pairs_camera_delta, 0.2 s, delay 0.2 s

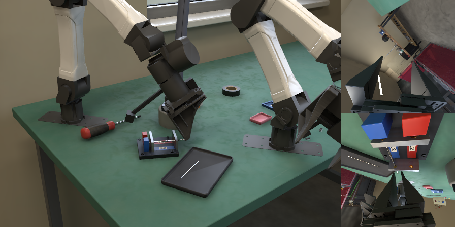R 35 54 934, 54 80 25, -16 -20 97, 16. L 283 75 730, -57 58 -58, 77 62 -13, 75. Camera 482, 0 -91 -42

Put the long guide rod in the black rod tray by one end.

R: position x=+0 y=+2 z=+0 rotation rx=+0.3 ry=+0.5 rz=-0.2
